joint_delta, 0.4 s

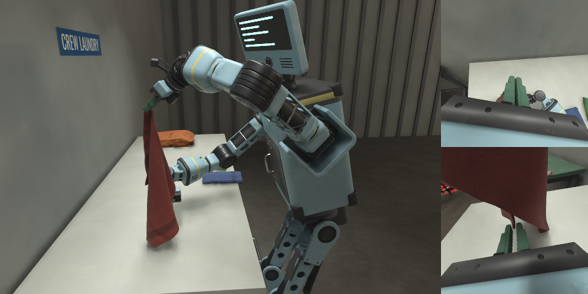R joints 57 4 -43 54 98 -68 -84, 517 77 895, -13 92 -37, 99 14 1, 10. L joints 145 38 -105 104 87 -59 52, 551 121 1323, 72 -26 -64, -34 -94 -1, 3. Torso joints 494. Base. Camera 356 1134 1489, -4 -95 -29, -100 5 -2

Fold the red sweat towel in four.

R499498499498499502499495 L500500500500500500501498 B500500500
